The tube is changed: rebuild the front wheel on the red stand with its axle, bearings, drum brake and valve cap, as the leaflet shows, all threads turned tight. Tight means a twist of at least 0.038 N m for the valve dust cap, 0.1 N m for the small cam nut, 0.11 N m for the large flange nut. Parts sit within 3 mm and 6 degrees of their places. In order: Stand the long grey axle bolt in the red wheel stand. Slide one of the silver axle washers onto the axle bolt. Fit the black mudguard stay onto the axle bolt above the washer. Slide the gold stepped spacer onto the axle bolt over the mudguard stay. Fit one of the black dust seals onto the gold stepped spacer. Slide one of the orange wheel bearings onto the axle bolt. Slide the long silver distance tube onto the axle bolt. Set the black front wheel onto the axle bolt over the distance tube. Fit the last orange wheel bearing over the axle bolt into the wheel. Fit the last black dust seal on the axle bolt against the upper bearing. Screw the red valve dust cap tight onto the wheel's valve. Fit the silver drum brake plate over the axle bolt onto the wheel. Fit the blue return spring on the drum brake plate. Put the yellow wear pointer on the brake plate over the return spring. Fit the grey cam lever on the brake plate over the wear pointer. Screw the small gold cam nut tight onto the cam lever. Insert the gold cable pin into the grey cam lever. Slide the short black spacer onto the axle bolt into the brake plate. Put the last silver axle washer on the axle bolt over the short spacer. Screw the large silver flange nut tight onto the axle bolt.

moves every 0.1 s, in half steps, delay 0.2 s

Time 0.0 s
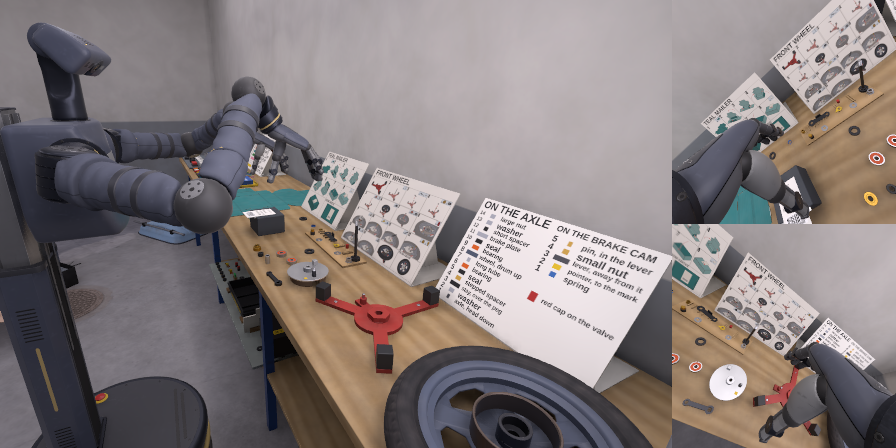C520 R475549476500600500591500542096t515488623i521606624m504606625r487607622l472604602e445545399 L443563567500600500409500458096t515512623i521394624m504394625r487393622l472396602e363547602

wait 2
R502500498506502500500
R508498494512506500500
R512496488520512500500
R518492484528516500500
R522488476536518500500
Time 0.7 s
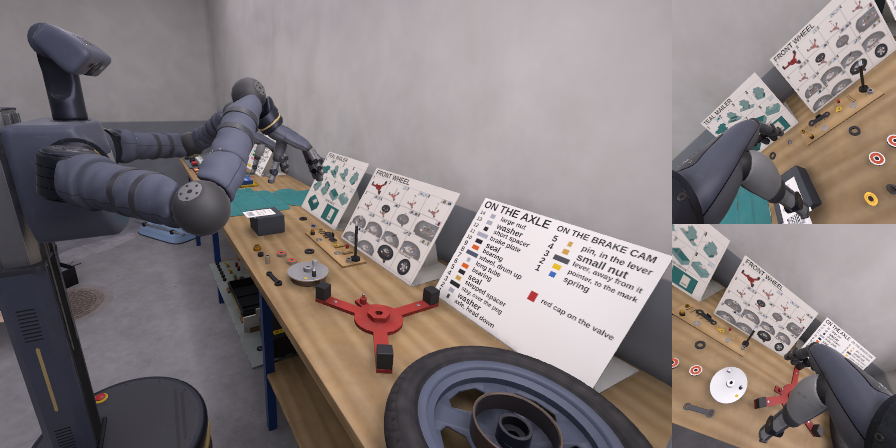C520 R476548475500600506592498539096t515488623i521606624m504606625r487607622l472604602e444547395 L444563567500600500409500458096t515512623i521394624m504394625r487393622l472396602e363547602

R524482470542522500500
R526472462548526498500
R526460454552528494500
R524448446554528492500e444508430
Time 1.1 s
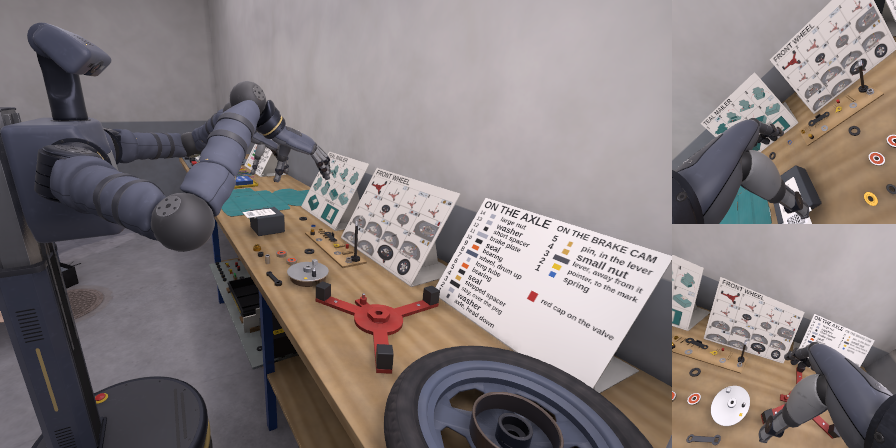C520 R481545471503594534597489522096t515488623i521606624m504606625r487607622l472604602e437550383 L444563567500600500409500458096t515512623i521394624m504394625r487393622l472396602e363547602

R516434442556526490500e436500428
R508418442556522486500e430484428
R492404448554518482500e426466432
R476392460552510480500e424448440
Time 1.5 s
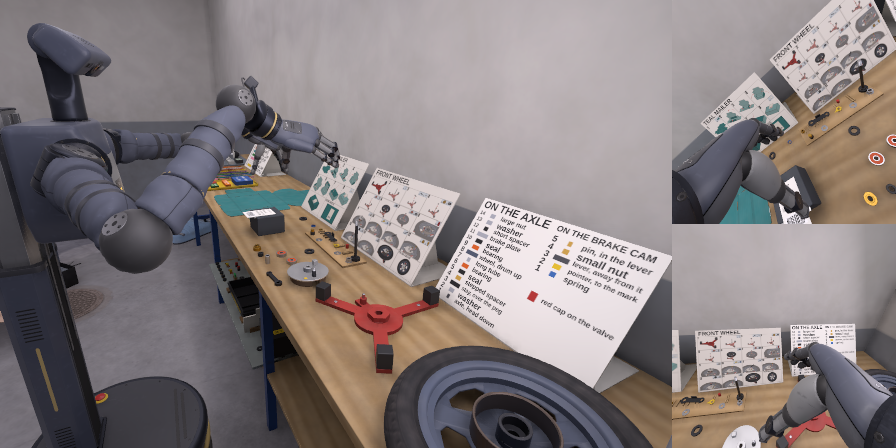C520 R487531460519572567597478495096t515488623i521606624m504606625r487607622l472604602e423549368 L444563567500600500409500458096t515512623i521394624m504394625r487393622l472396602e363547602

R458386480548502478500e426432448
R442386504544492478500e432426460
R432394530540480482500e440414474 Le502498500
R426408552534470488500e450404488
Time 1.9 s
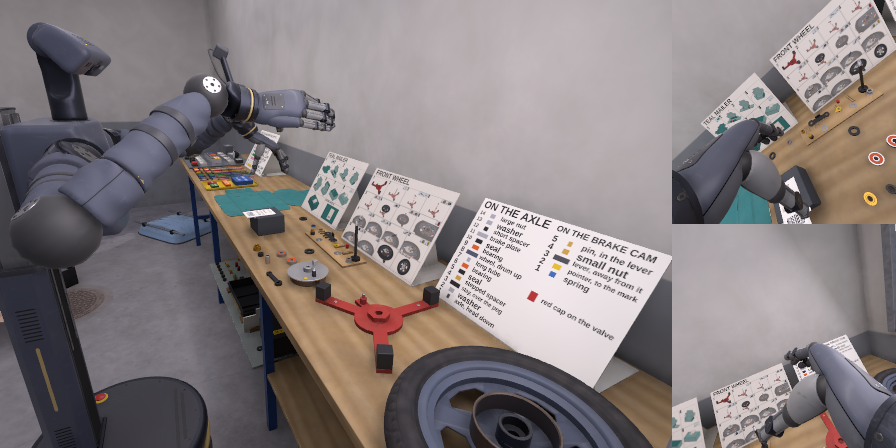C520 R479503454531534589592467480096t515488623i521606624m504606625r487607622l472604602e407536356 L443563567500600500409500458096t515512623i521394624m504394625r487393622l472396602e363547602

R418424578530460494500e464396504
R418444588526454502500e478404516
R422468590520450510500e492414526
R426486588514448518500e504422534
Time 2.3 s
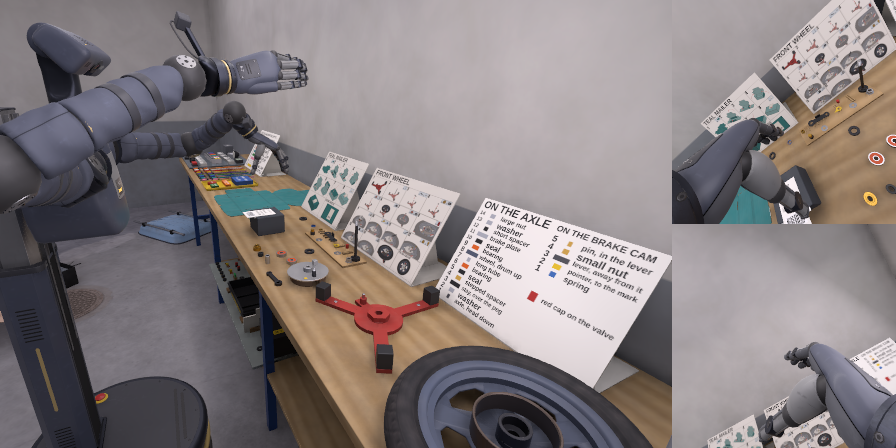C520 R463487467511514598594465494096t515488623i521606624m504606625r487607622l472604602e399515356 L443563567500600500409500458096t515512623i521394624m504394625r487393622l472396602e363547602

R426504586508446526500e512428540
R426518580502444530500e518436546
R426528574496446534500e522444548
R430532564492450534500e526450550
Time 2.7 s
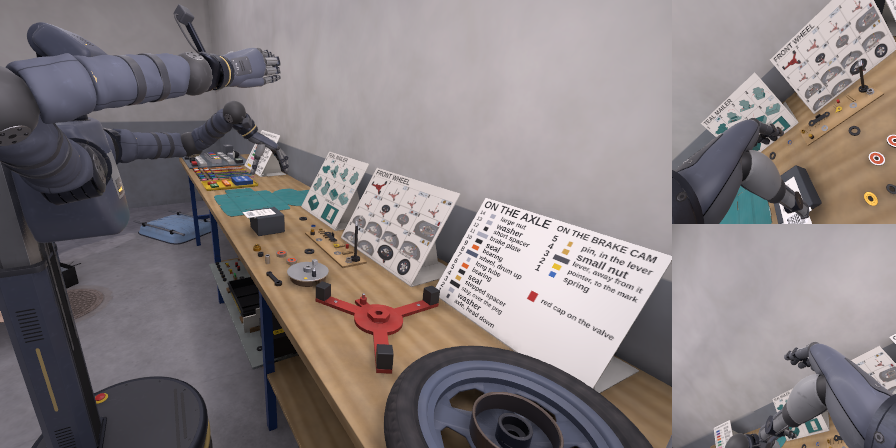C520 R444485487470503595593480530096t515488623i521606624m504606625r487607622l472604602e401498365 L444563567500600500409500458096t515512623i521394624m504394625r487393622l472396602e363547602

R434534552490452534500e526458548
R438534542486456532500e526468546
R446532532486464530500e524476542
R454528524486470526500e520480534
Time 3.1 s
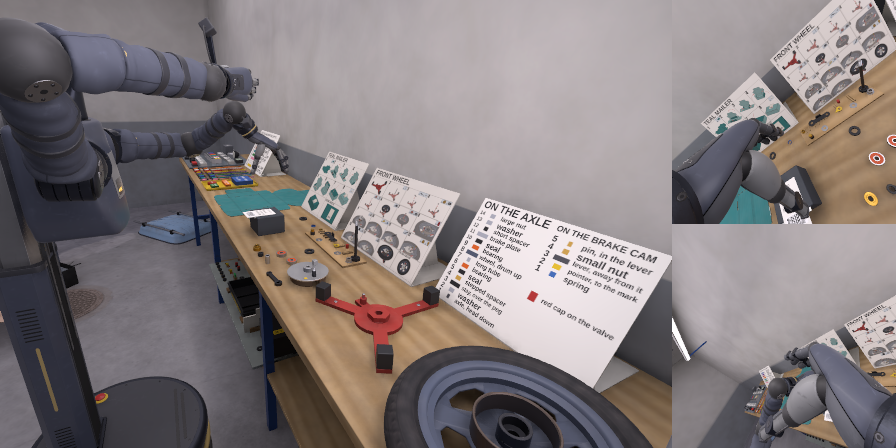C520 R425493501433496574574509567096t515488623i521606624m504606625r487607622l472604602e407489376 L443563567500600500409500458096t515512623i521394624m504394625r487393622l472396602e363547602

R462524516488476520500e518486528
R474518510492482514500e514490522
R486510506494488508500e508494514
R494504502e502498506
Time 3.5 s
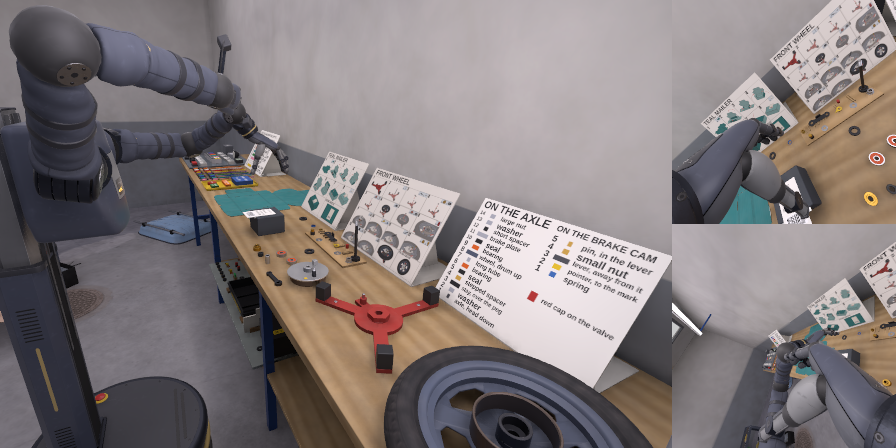C520 R417497504422491562559525577096t515488623i521606624m504606625r487607622l472604602e411486382 L444563567500600500409500458096t515512623i521394624m504394625r487393622l472396602e363547602

hold
hold
hold
hold
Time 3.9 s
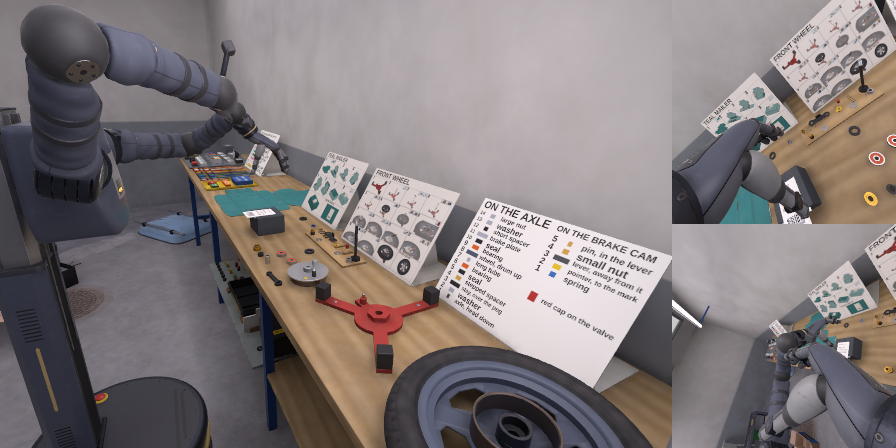C520 R415498505420490559555528579096t515488623i521606624m504606625r487607622l472604602e411485383 L444563567500600500409500458096t515512623i521394624m504394625r487393622l472396602e363547602

R502498500500500502500
R502496500500502508500
R504492502500502518500
R508486502500502530500
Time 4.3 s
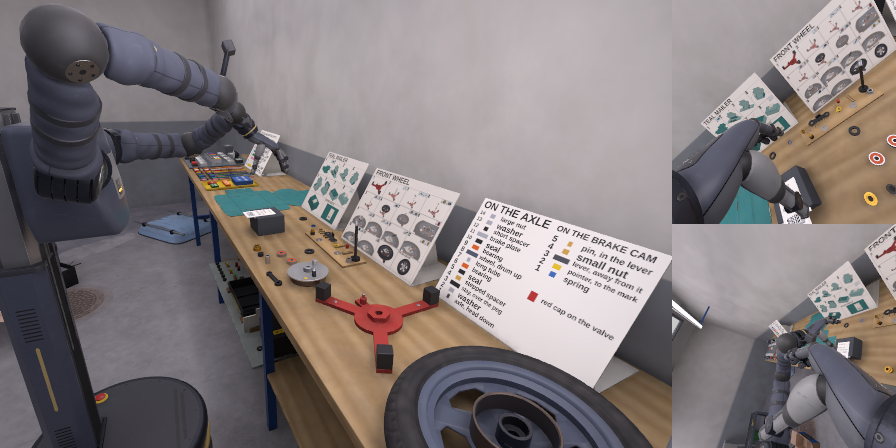C520 R416498505421488560555529578096t515488623i521606624m504606625r487607622l472604602e411486383 L444563567500600500409500458096t515512623i521394624m504394625r487393622l472396602e363547602

R514482502500504542500
R520478502502506552500
R526476500502504562500
R532476500502504572500
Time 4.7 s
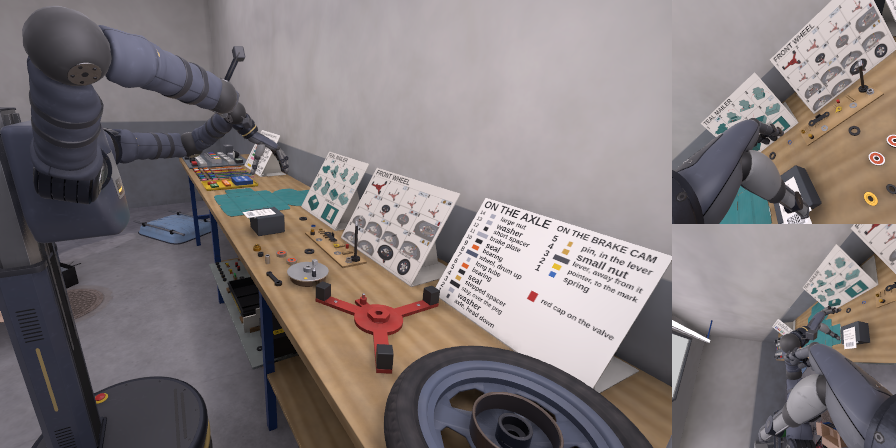C520 R420492505432460562543547577096t515488623i521606624m504606625r487607622l472604602e413487383 L444563567500600500409500458096t515512623i521394624m504394625r487393622l472396602e363547602

R540478500502504582500
R550482498504502590500e508508498
R558488496504502596500e508508498
R564496494506500604500e510512496
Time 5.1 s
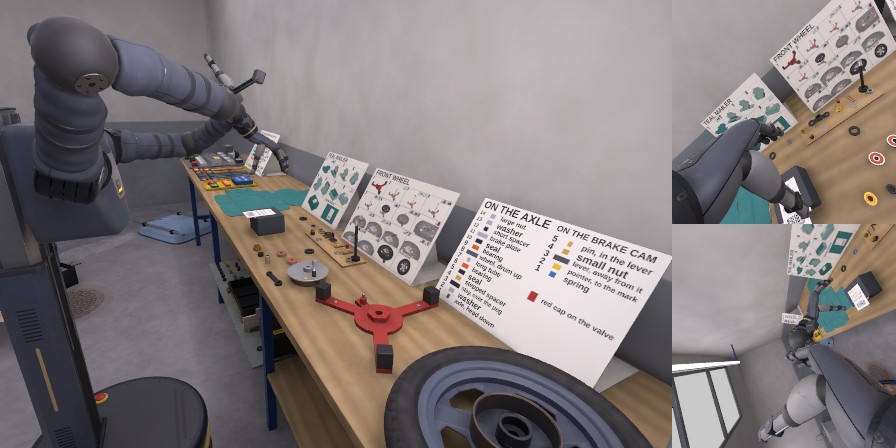C520 R429487505465430562514562577096t515488623i521606624m504606625r487607622l472604602e415489382 L444563567500600500409500458096t515512623i521394624m504394625r487393622l472396602e363547602

R570506490510498608500e512514496
R574518488512498612500e512516496
R574532488516498614500e512516496
R572544486520496616500e512516496
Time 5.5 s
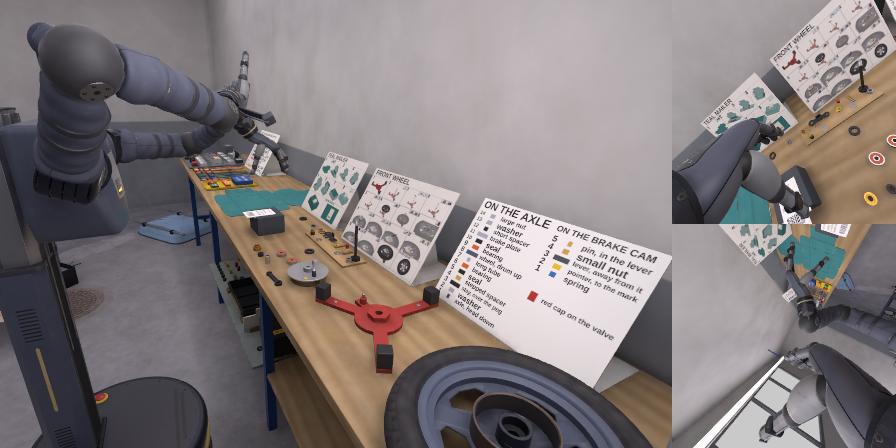C520 R447488503528423557465548581096t515488623i521606624m504606625r487607622l472604602e417492382 L444563567500600500409500458096t515512623i521394624m504394625r487393622l472396602e363547602

R568554484522496616500e512516496
R560560482524498614500e510516496
R550568482528500610500e510516496
R542574484530502606500e510516498
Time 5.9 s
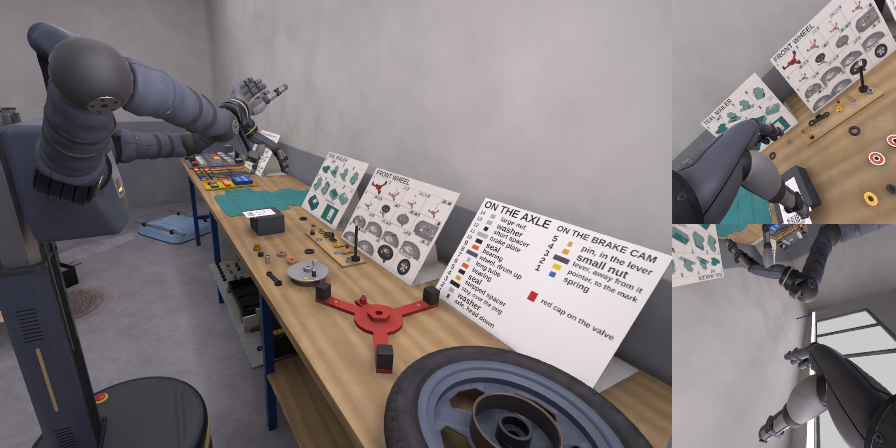C520 R464501500579464549444491583096t515488623i521606624m504606625r487607622l472604602e420496381 L444563567500600500409500458096t515512623i521394624m504394625r487393622l472396602e363547602

R534574484530502602500e508516500
R524572484532504596500e506512496
R516570484532508590500e506510498
R510566486530510582500e506510498
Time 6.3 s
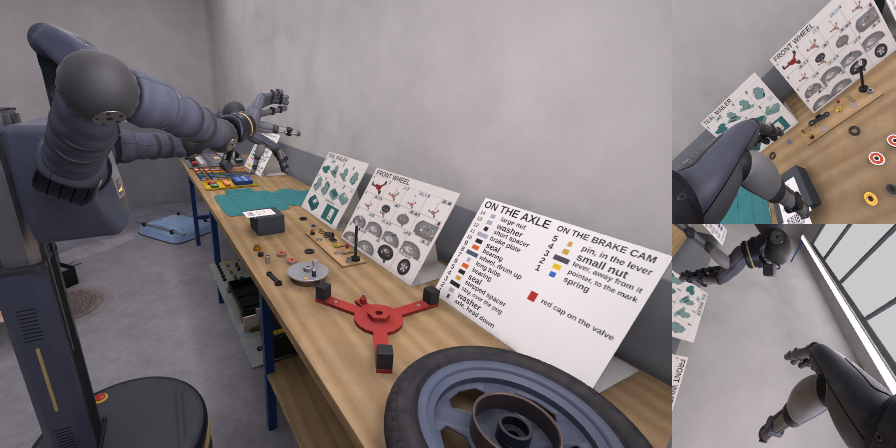C520 R472519496586520546475438574096t515488623i521606624m504606625r487607622l472604602e422499380 L444563567500600500409500458096t515512623i521394624m504394625r487393622l472396602e363547602

R506560488526510572500e504510498
R502552490524510562500e504508498
R498544492522510554500e504506498
R498536492518508544500e502504498
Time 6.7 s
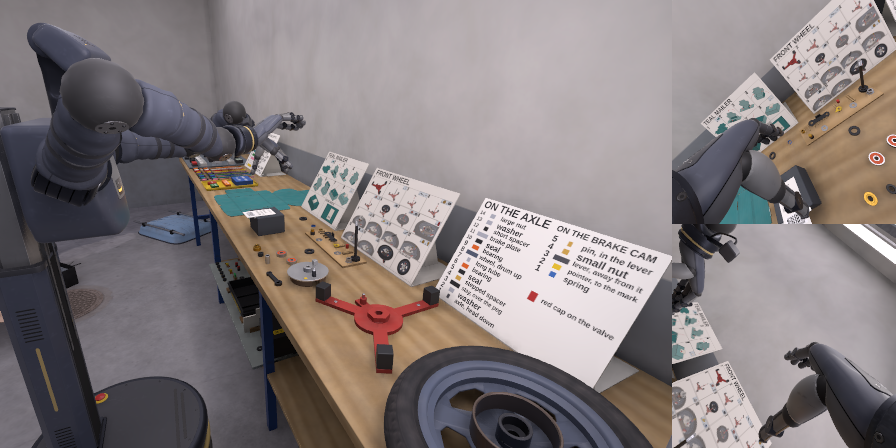C520 R473534493568555549521422559096t515488623i521606624m504606625r487607622l472604602e423502379 L444563567500600500409500458096t515512623i521394624m504394625r487393622l472396602e363547602

R498526494514508534500e502504498
R498518496508506524500e500502500
R498510498504504514500
R498504498
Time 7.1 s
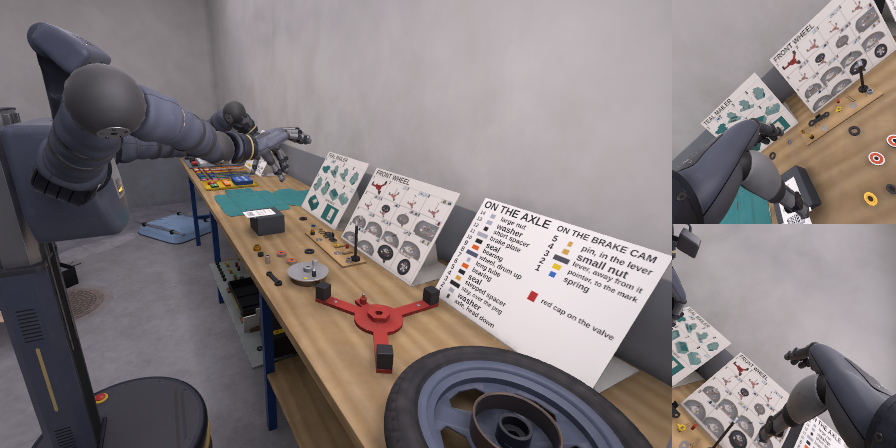C520 R472541492553567552547426548096t515488623i521606624m504606625r487607622l472604602e424503379 L444563567500600500409500458096t515512623i521394624m504394625r487393622l472396602e363547602

R498500500
hold
hold
hold
R500490500e500490500 L500490500e500490500
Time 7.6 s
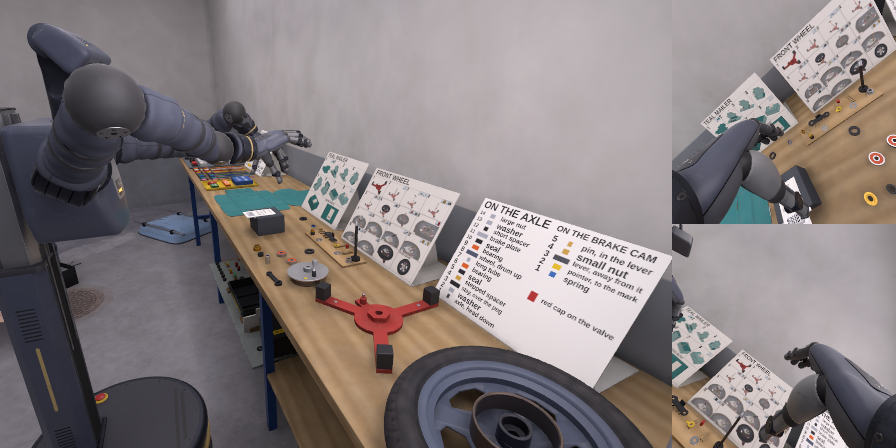C520 R471542492553567552548426547096t515488623i521606624m504606625r487607622l472604602e424503379 L444563567500600500409500458096t515512623i521394624m504394625r487393622l472396602e363547602

R500474500e500474500 L500474500e500474500
R500460500e500462498 L498460500e500462500
R498454500e498458498 L498454500e500458500
R498456500e498458498 L500456500e502458500
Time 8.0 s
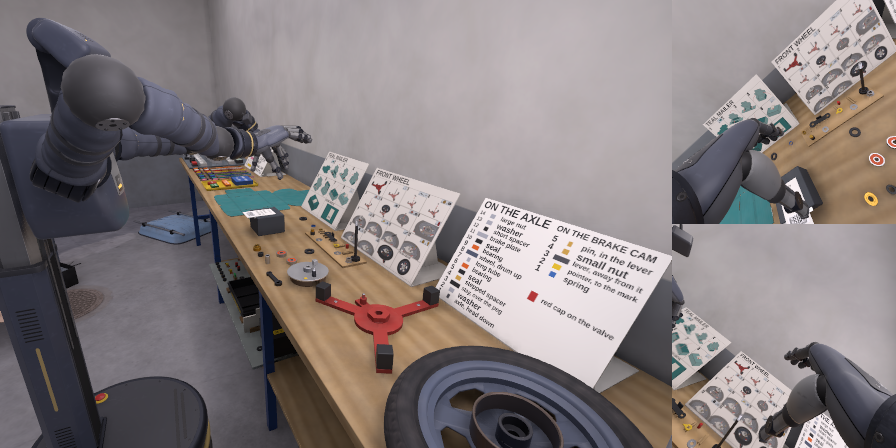C520 R472535492553567552547426547096t515488623i521606624m504606625r487607622l472604602e423498379 L443556567500600500409500458096t515512623i521394624m504394625r487393622l472396602e363542602

R500464500e500462500 L500464500e500462500
R500482500e504476500 L500480500e498476500
Re504492500
hold
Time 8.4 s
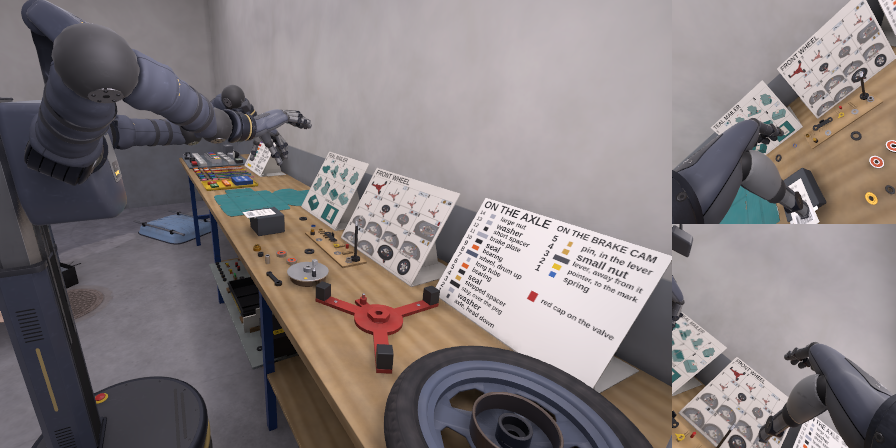C520 R471529492553567552547426547096t515488623i521606624m504606625r487607622l472604602e424490379 L443550567500600500409500458096t515512623i521394624m504394625r487393622l472396602e363534602

hold
hold
R500498500
B500500495
B500500484
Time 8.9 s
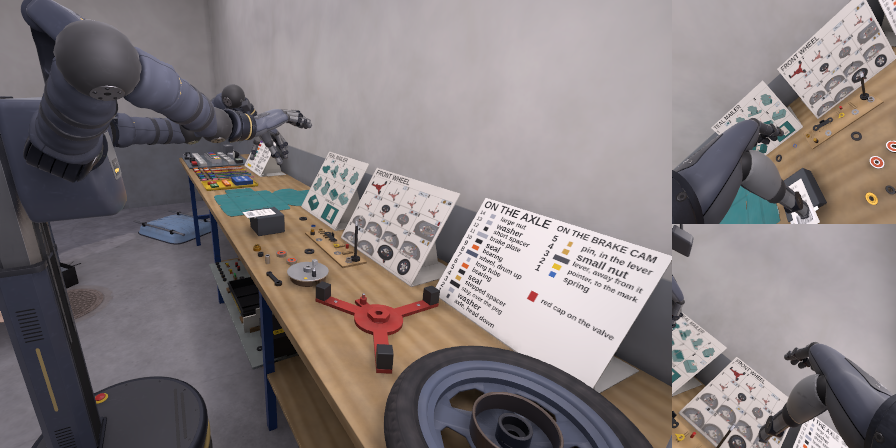C520 R471529492553567552547426547096t515488623i521606624m504606625r487607622l472604602e424490379 L443550567500600500409500458096t515512623i521394624m504394625r487393622l472396602e363534602

B500500468
R500500494 L502500496 B500500455
L502500494 B500500444
R500500494 B500500435
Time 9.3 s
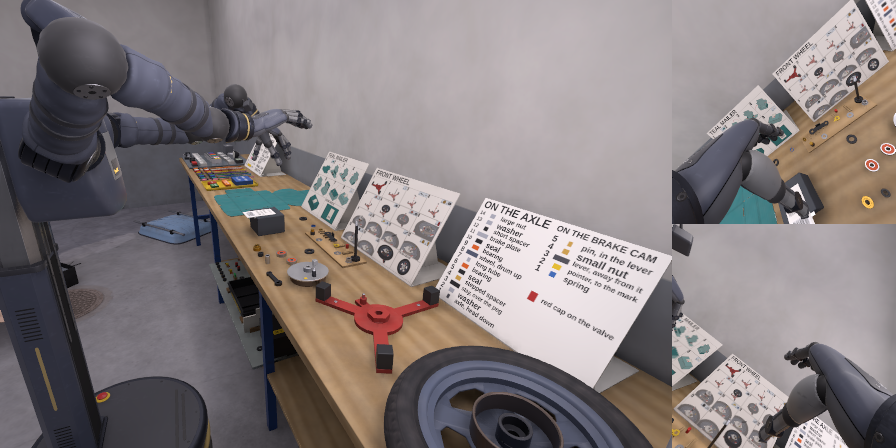C520 R472529483556567548550426544096t515488623i521606624m504606625r487607622l472604602e415490371 L449550560500600500407500464096t515512623i521394624m504394625r487393622l472396602e374534599

L500498498 B500500430
B500500428
B500500430
L498500500 B500500434
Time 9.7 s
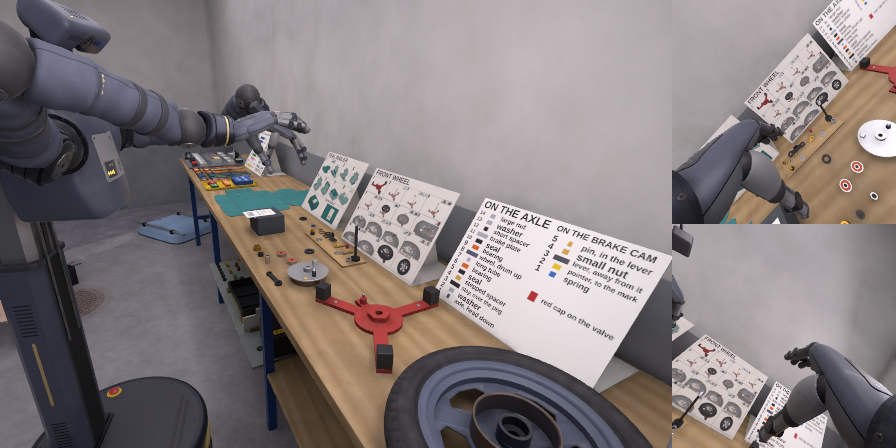C520 R472529453565567537558426533096t515488623i521606624m504606625r487607622l472604602e392491355 L465550533500600500401500483096t515512623i521394624m504394625r487393622l472396602e399534587

B500500442
B500500452
B500500465
R500498504 L500500504 B500500479
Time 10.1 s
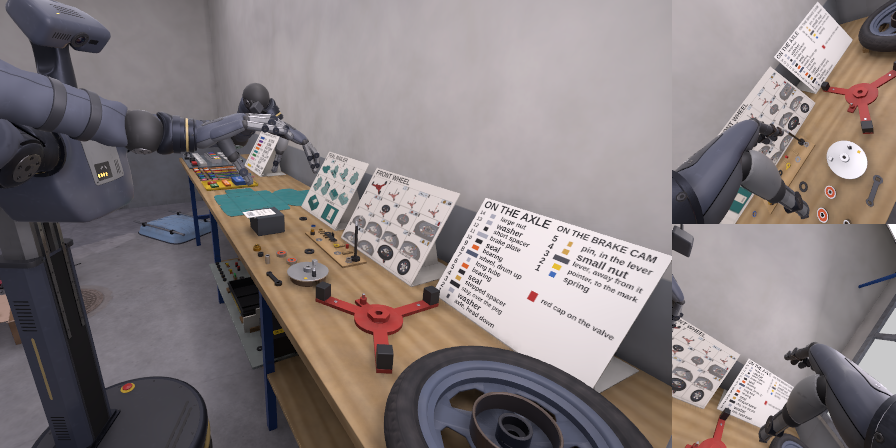C520 R465529426570567524563426521096t515488623i521606624m504606625r487607622l472604602e370491346 L473550506500600500400500502096t515512623i521394624m504394625r487393622l472396602e418534572

B502500492
R502500506 L500500506 B511500499
B526500501
R510504500 B540500501
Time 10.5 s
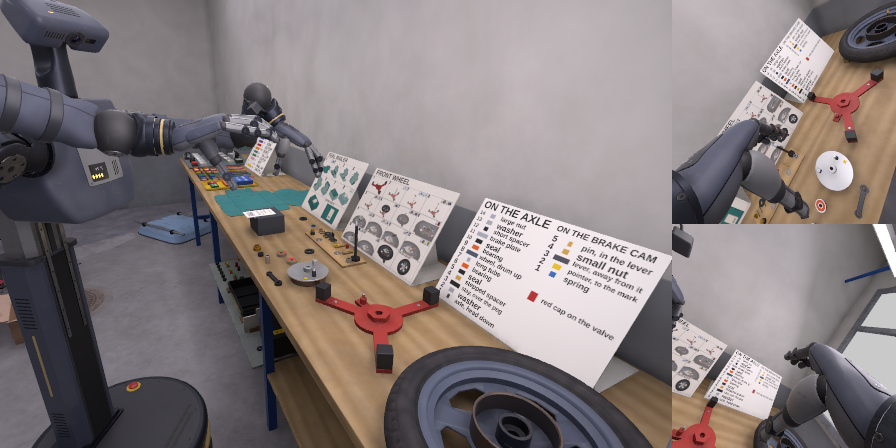C520 R463528419572567520564425518096t515488623i521606624m504606625r487607622l472604602e367491345 L476550498500600500400500508096t515512623i521394624m504394625r487393622l472396602e424534569

B550500501
B553500501
B551500500
B543500500
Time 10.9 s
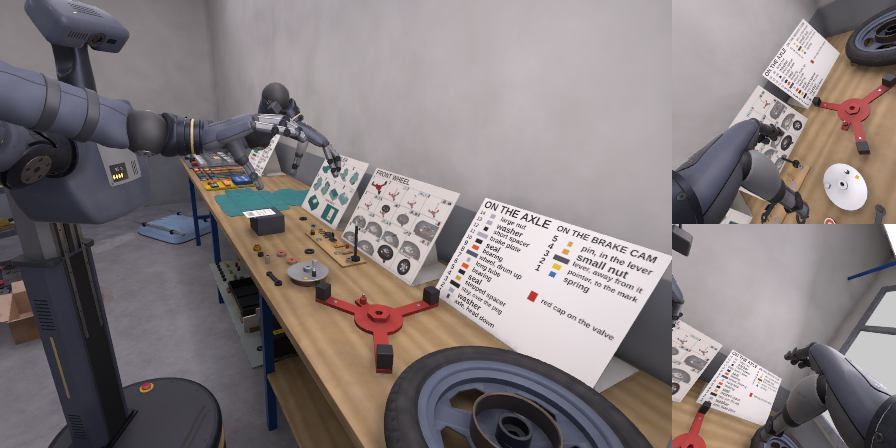C520 R485529418571567520565426518096t515488623i521606624m504606625r487607622l472604602e388490343 L498551497500600500400500507096t515512623i521394624m504394625r487393622l472396602e444534568

B530500500
B514500500
B503500504
B500500513
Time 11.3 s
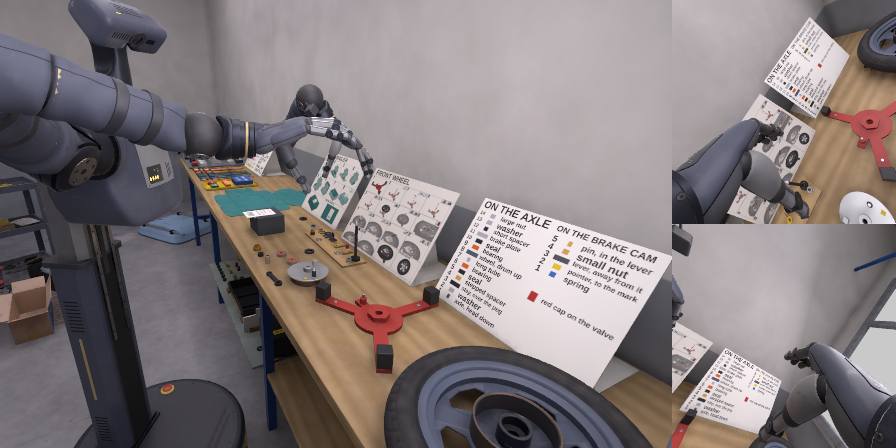C520 R499530417571567520565426518096t515488623i521606624m504606625r487607622l472604602e401490342 L511551496499600500400499507096t515512623i521394624m504394625r487393622l472396602e457534567

B500500525
R504500504 L504502504 B500500536
B499500546
R502500504500498500500 L500502504 B500500555
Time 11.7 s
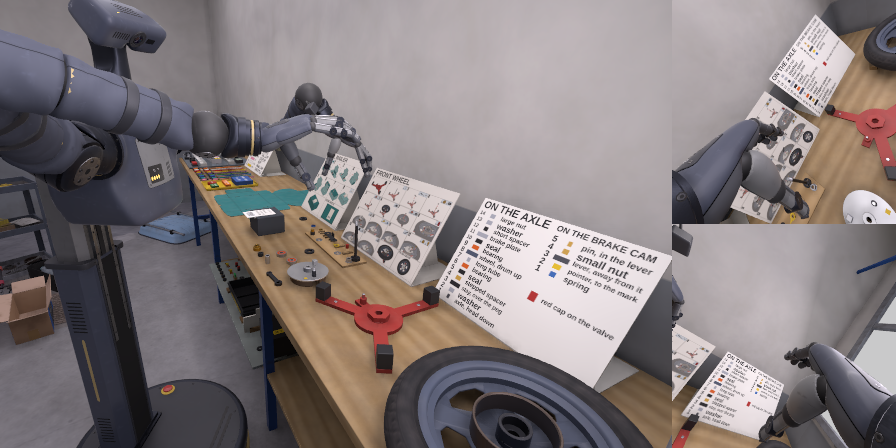C520 R501529426570567525563426522096t515488623i521606624m504606625r487607622l472604602e410490345 L508550506500600500400500501096t515512623i521394624m504394625r487393622l472396602e450534573

R496498504 B500500562
L496498502 B500500568
B500500573
B500500577
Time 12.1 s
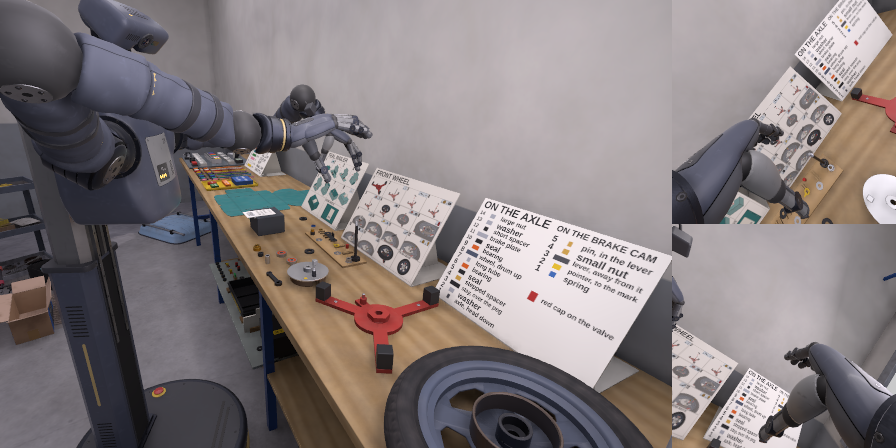C520 R507529449565567536559426532096t515488623i521606624m504606625r487607622l472604602e432491355 L501550528500600500401500485096t515512623i521394624m504394625r487393622l472396602e430534587

R500500502 L500500502 B500500578
B500500577
B500500575
B500500572
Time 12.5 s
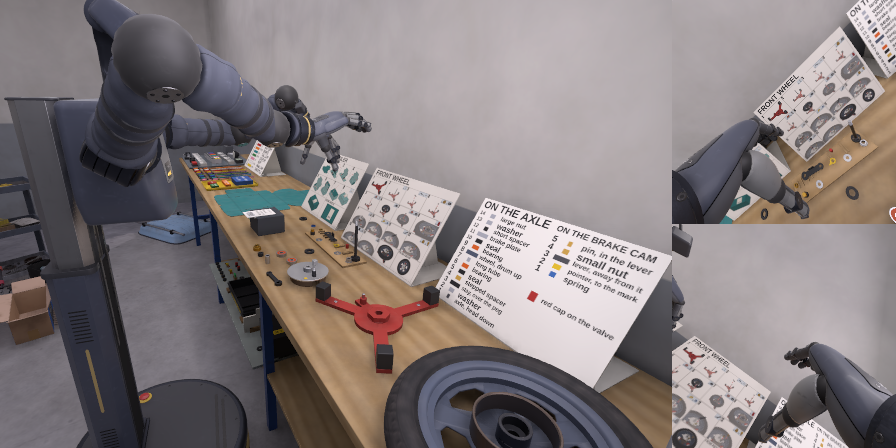C520 R507529487553567552548426547096t515488623i521606624m504606625r487607622l472604602e457490375 L481551562500600500408500460096t515512623i521394624m504394625r487393622l472396602e400534599

B500500567
B500500560
R500500498 B500500551
L500498496 B500500542
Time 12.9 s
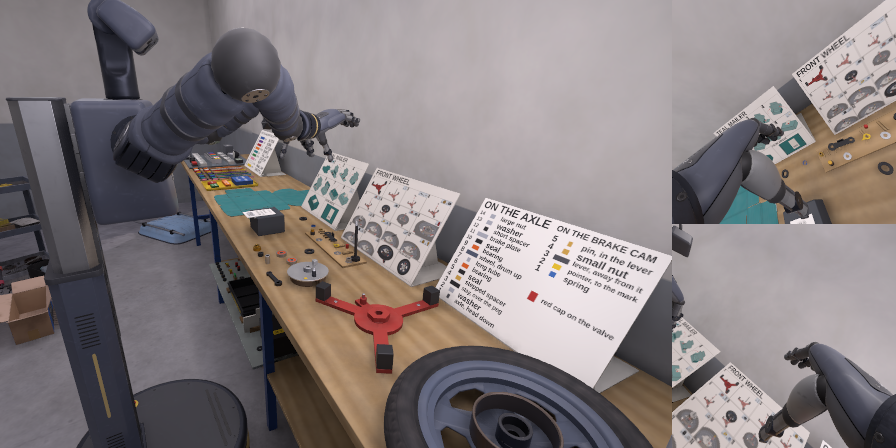C520 R502529513543567561539426555096t515488623i521606624m504606625r487607622l472604602e475490396 L462550582500600500417500443096t515512623i521394624m504394625r487393622l472396602e373534604

L502498496 B500500532
R502500496 B500500522
R502500496 L502500498 B500500510
L502500498
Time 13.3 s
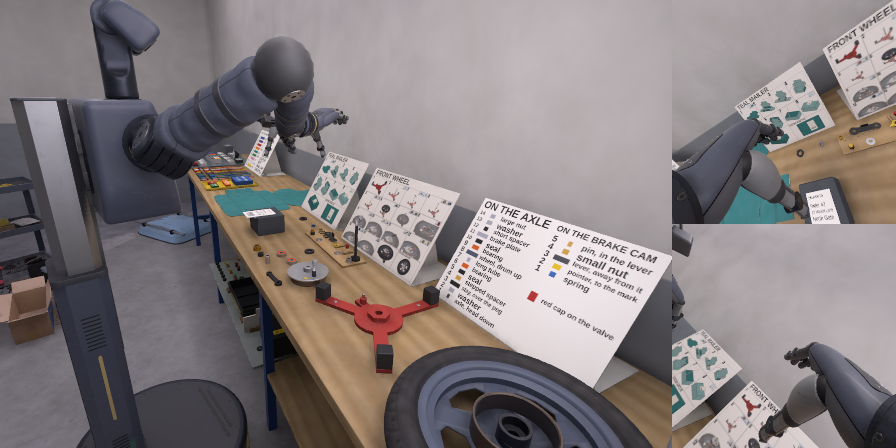C520 R495529529535567565531426559096t515488623i521606624m504606625r487607622l472604602e482491407 L447550593500600500425500434096t515512623i521394624m504394625r487393622l472396602e359534604

hold
hold
R500500500500502500500 L500500500
hold
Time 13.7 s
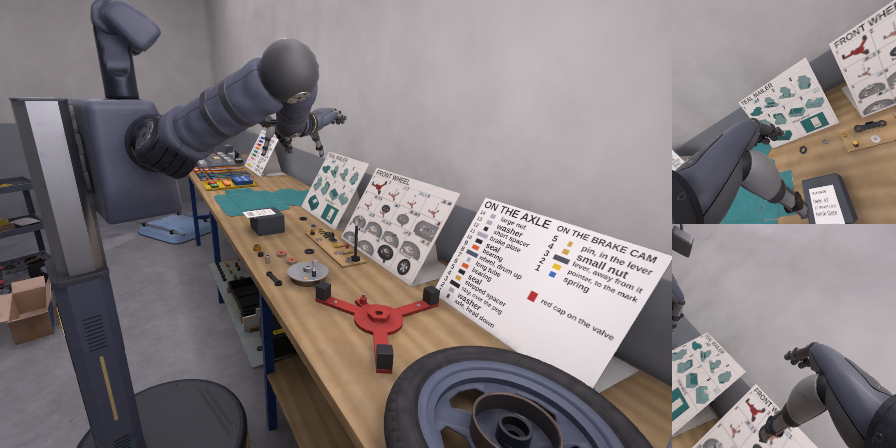C520 R495529529535567566531426559096t515488623i521606624m504606625r487607622l472604602e482491407 L447550593500600500425500433096t515512623i521394624m504394625r487393622l472396602e359534604

hold
hold
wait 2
Ri501500500r500487501l500497502
Ri502500500m501500500r500460494l502476507
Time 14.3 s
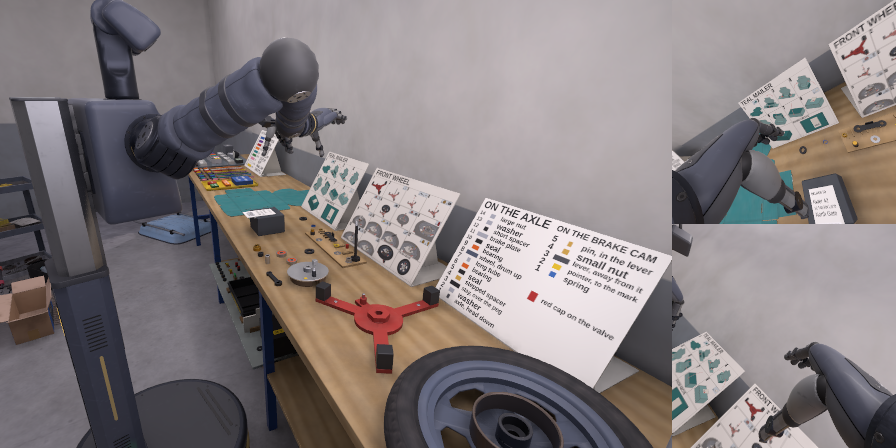C520 R495529529535567565532426559096t515488623i521606624m504606625r487607622l472604602e482491408 L447550593500600500425500433096t515512623i521394624m504394625r487393622l472396602e359534604

Ri502500500m502500500r502440468l506444494
Rm502500500r503451451l507440465
Rr503478455l504465454
Rr501496477l501493469
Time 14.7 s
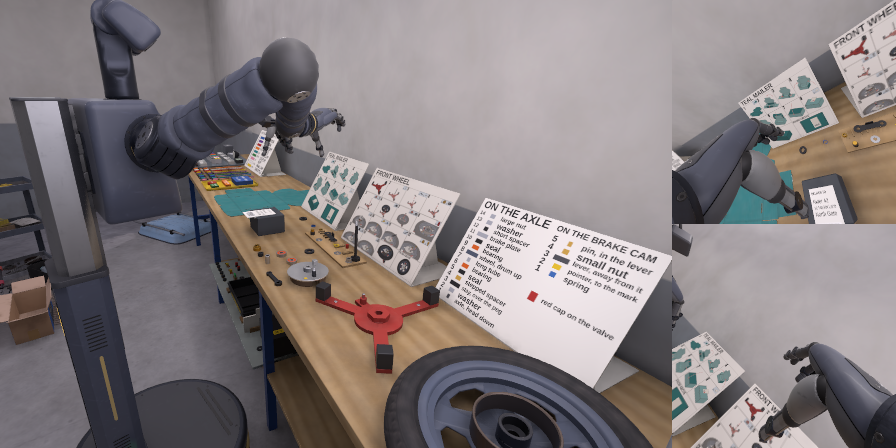C520 R495529529535567565532426559096t515488623i523605624m505606625r488551601l476558604e482491408 L447550593500600500425500433096t515512623i521394624m504394625r487393622l472396602e359534604

Rl500501487
Rr500500498
Rr500500498l500501497e506516496
Rl501500498e514538490
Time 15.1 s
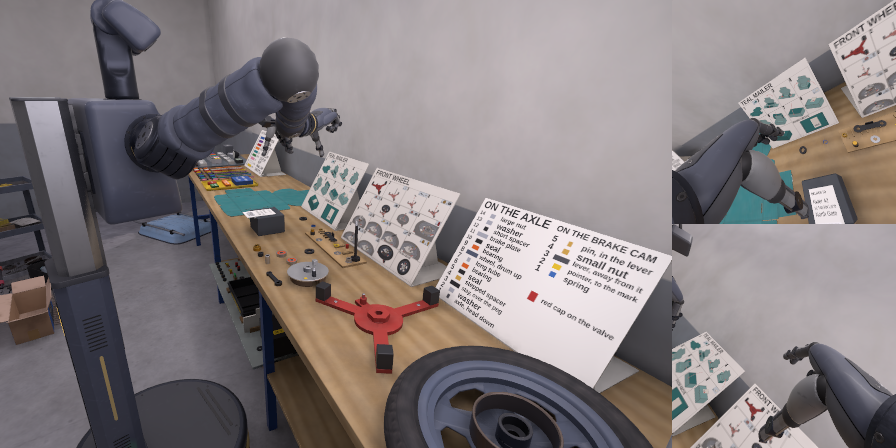C520 R495529529536567565532426559096t515488623i523606624m506606625r490540568l478539562e482491408 L447550593500600500425500433096t515512623i521394624m504394625r487393622l472396602e359534604

Re518550486
Re516548490
Re514546492
Re512546494
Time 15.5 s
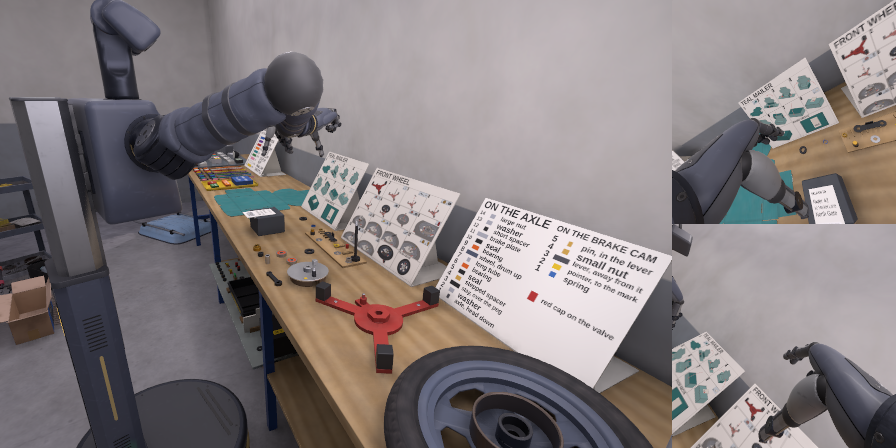C520 R496529529536567565532426559096t515488623i523606624m506606625r490540566l479539560e485500406 L447550593500600500425500433096t515512623i521394624m504394625r487393622l472396602e359534604

Re510544496
Re510542496
Re508538500
Re506534500
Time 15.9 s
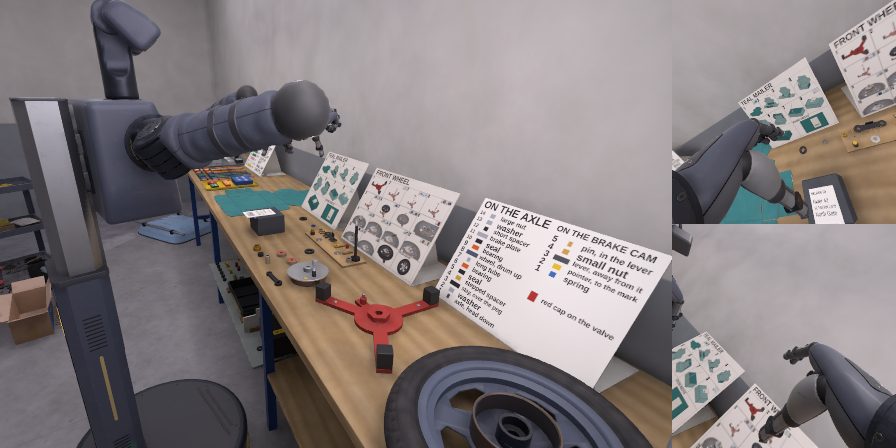C520 R495529529536567565532426559096t515488623i523606624m506606625r490540566l479539559e488509405 L447550593500600500425500433096t515512623i521394624m504394625r487393622l472396602e359534604

hold
Re502512500
hold
hold
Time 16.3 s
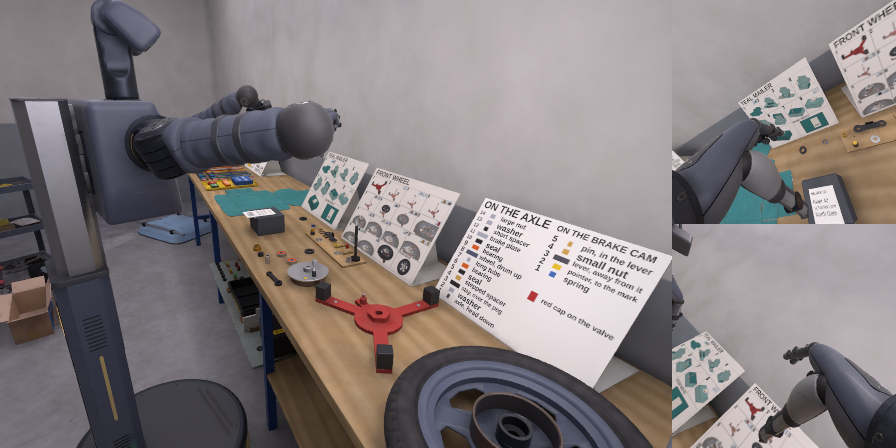C520 R496529529536567565532426559096t515488623i523606624m506606625r490540566l479539559e489514404 L447550593500600500425500433096t515512623i521394624m504394625r487393622l472396602e359534604

hold
hold
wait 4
R508520498492498504500t500507501i500489501m500492500
R520544494482494510500t500512501i500485501m500488500e494488490
